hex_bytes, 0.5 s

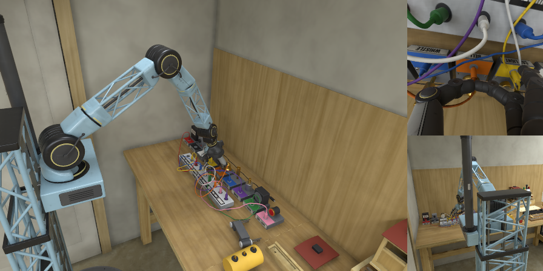R 138 898 1318, 32 92 23, -57 -1 82, 0, tips 0 -11 159, 30 94 176, 0 6 161, -30 97 175. Base. Camera 973, 2 47 88, 100 -5 0

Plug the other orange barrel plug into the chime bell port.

8507EC89C800800800FFF800800800800800800800800800800800800800800800
